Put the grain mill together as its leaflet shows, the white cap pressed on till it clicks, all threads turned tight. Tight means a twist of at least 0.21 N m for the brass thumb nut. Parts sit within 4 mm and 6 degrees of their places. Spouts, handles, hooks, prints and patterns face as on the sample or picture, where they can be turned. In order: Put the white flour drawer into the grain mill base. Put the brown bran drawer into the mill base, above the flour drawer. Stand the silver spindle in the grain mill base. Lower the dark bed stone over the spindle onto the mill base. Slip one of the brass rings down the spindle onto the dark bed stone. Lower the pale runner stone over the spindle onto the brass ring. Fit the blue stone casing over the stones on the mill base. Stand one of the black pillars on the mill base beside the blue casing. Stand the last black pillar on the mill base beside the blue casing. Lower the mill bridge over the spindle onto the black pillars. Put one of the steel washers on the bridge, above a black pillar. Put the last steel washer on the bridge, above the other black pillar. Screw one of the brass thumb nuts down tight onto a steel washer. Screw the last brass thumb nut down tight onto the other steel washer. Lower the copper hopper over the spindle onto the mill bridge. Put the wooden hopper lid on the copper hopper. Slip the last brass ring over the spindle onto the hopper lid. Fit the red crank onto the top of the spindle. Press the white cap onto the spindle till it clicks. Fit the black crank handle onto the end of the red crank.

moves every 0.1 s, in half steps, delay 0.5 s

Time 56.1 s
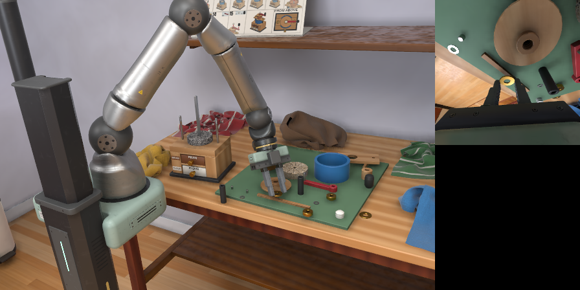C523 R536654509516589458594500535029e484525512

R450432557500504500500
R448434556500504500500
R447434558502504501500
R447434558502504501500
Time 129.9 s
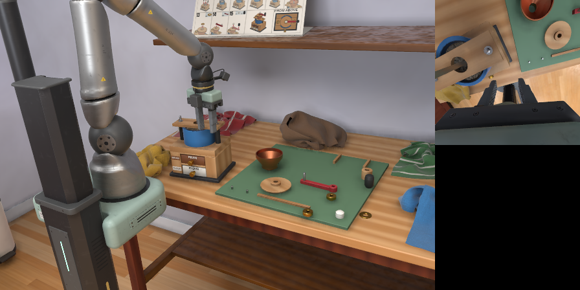C523 R489617548499600501571501430044e427503512

R594528461500482500500
R594530461498482499500
R592528461500482497500
R594526461501482498500
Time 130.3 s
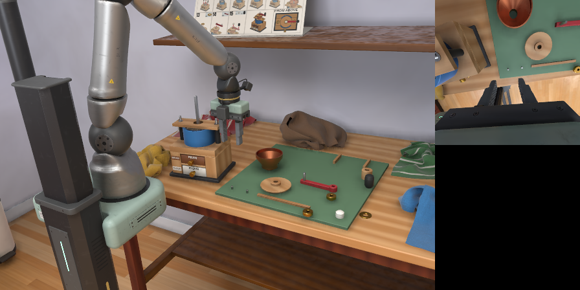C523 R508624536500600501580501440044e445506509

R596528460500484500500
R593528460498484499500
R592530461500486497500
R592532461501486498500e565560471
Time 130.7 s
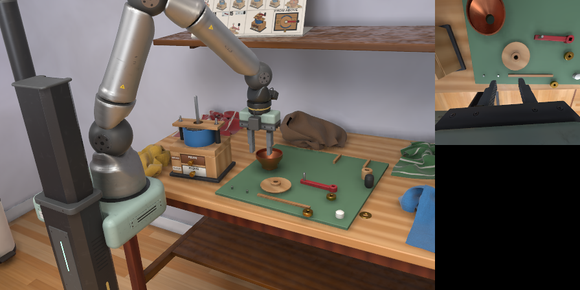C523 R529630526499600500588501452044e465512503

R592540461500484500500e565568471
R583546465498482499500e562570476
R562550476500482497500e550560484
R537548487501484498500
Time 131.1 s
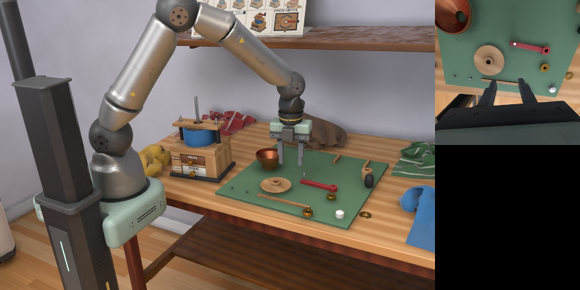C523 R549636517499600500593501464044e481523497

R515530494500490500500
R504510498498496499500
hold
hold
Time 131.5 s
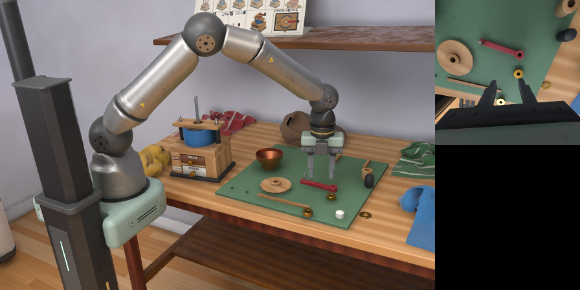C523 R569645508499600500597501475044e495537491

hold
hold
R499498502
hold
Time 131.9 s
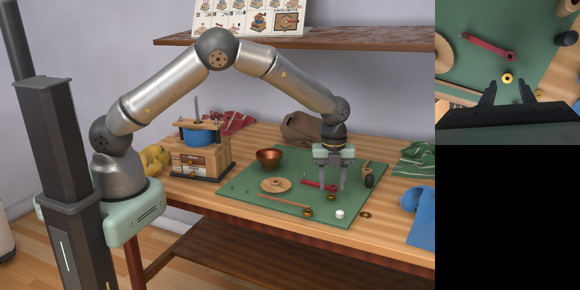C523 R574652506499600500599501483044e500544490

hold
hold
R500520500
R502538501
R502540501500498500500
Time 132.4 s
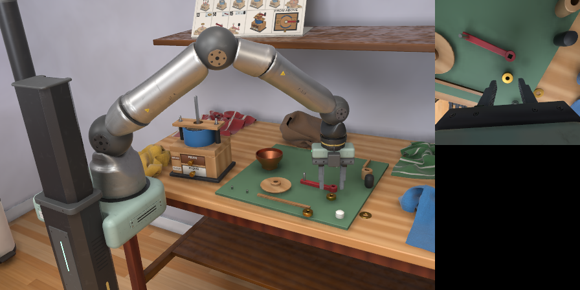C523 R574651506500600500599500483044e500543490

R500528500
R498516499
hold
R500500500
R500500500500500500460
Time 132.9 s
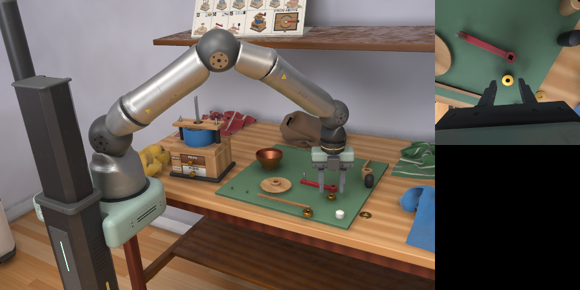C523 R574656507500600500599500483044e501545490

R500500500500500500460
R500500500500500500473
hold
hold
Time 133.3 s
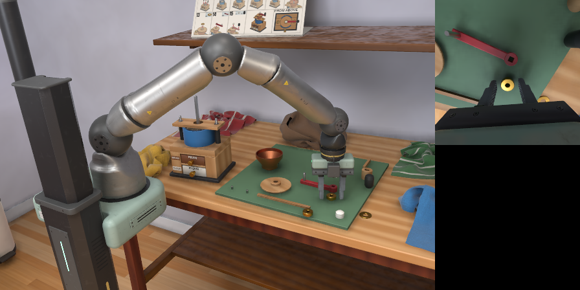C523 R574660507500600500599500484044e503547490

hold
R500474500500492500500
R499452502500482500500
R488450508500474500500
R475462518500468500500
R458460532500464500500
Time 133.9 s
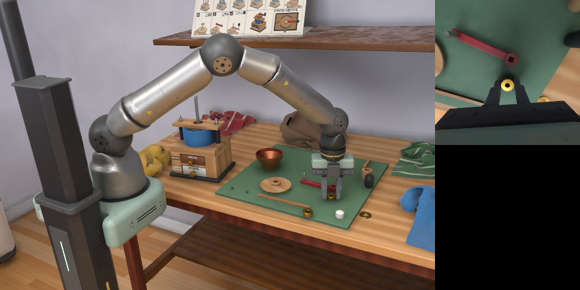C523 R574660507500600500599500484027e503547490

R442456545502464501500
R431456552502468501500
R428456552500472500500
R427458554499472502500
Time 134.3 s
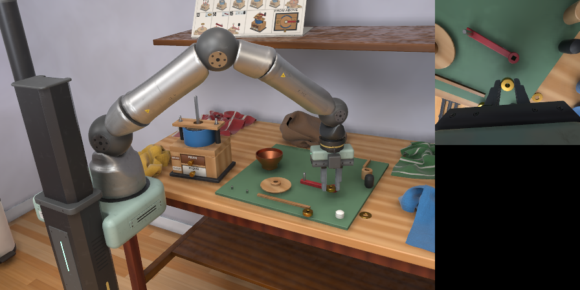C523 R573652507500600500600500496027e500543489

R429462555499470502500e453460510
R430464554502468501500e455464507
R428462552502464501500
R430462554500464500500
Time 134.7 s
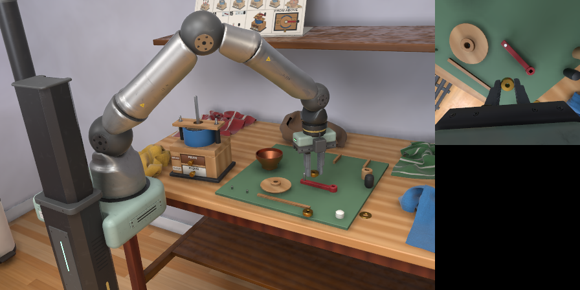C523 R561643516500600501597500522027e491533491

R431464552499466502500
R431464552500464503500
R431464552502464501500
R430462551500466500500
